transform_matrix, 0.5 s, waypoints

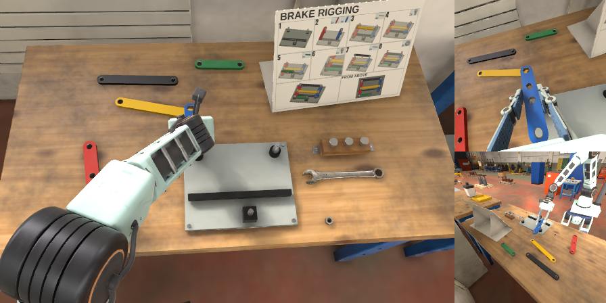R 573 -283 972, 52 -7 -85, -13 -99 0, 35. Base. Camera 132 -231 1812, 38 -14 -91, -23 -97 5
matrix: 0.842 -0.132 0.524 0.573 -0.113 -0.991 -0.069 -0.283 0.528 -0.001 -0.849 0.972; gripper: 0.035
base: 0.000 0.000 0.000

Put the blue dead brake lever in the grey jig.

matrix: 0.743 -0.161 0.649 0.466 -0.123 -0.987 -0.103 -0.439 0.658 -0.003 -0.753 0.976; gripper: 0.000
